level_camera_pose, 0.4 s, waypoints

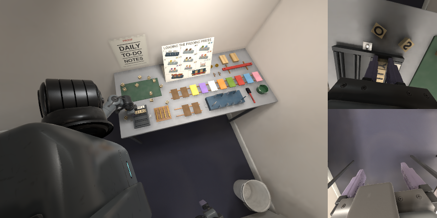R 219 783 -265, 0 100 0, 41 0 -91, 94. L -240 936 332, 0 100 0, -23 0 97, 25. Base. Head 66 69. Camera 1769, 0 93 36, 100 0 0
R555696184500600500541500409094 L440734333500600500477500597025 B500500500 E500500

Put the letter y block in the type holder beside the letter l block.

L440734333500600500477500597040
